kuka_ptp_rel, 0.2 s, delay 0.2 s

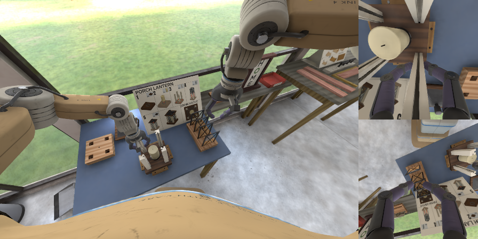R joints 111 14 -100 96 -84 19 81, 382 -141 345, 0 0 -100, 0 100 0, 19, tips 0 -18 146, 0 18 146. L joints 76 26 -108 92 -65 -14 92, 357 212 96, 1 -1 -100, -45 89 -2, 19, tips 0 18 145, 0 -17 146. Torso joints 628. Base. Camera 87 1 710, 60 2 -80, 3 -100 0

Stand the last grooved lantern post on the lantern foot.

R: PTP_REL {A1 0.01, A2 0.02, A3 0.03, A4 0.07, A5 -0.01, A6 0.00, A7 0.05}
R: GRIP(19.8)
L: PTP_REL {A1 0.42, A2 0.16, A3 0.26, A4 0.84, A5 -0.60, A6 0.02, A7 0.67}
L: GRIP(36.9)
L: SET_thumb({thumb_x 0.0, thumb_y 0.6, thumb_z -0.8})
